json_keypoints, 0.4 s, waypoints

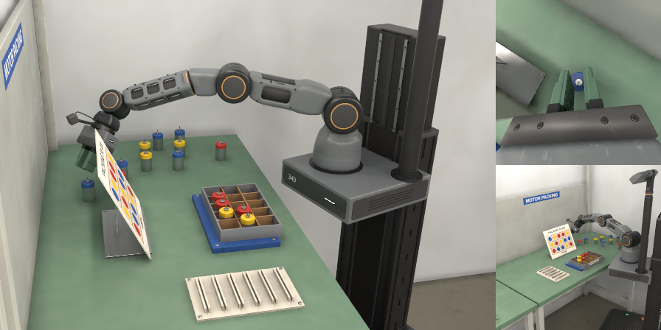R 712 -295 106, 59 23 -77, 37 -93 0, 18. Base. Camera 1177 1202 770, -51 -76 -40, -84 54 3
{"arm": {"points": [640.7, -322.3, 198.1, 705.0, -277.1, 105.5, 718.7, -312.0, 105.6]}, "base": [0.0, 0.0, 0.000]}

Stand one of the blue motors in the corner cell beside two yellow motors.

{"arm": {"points": [643.0, -315.9, 182.7, 707.6, -271.0, 90.2, 721.3, -305.9, 90.5]}}
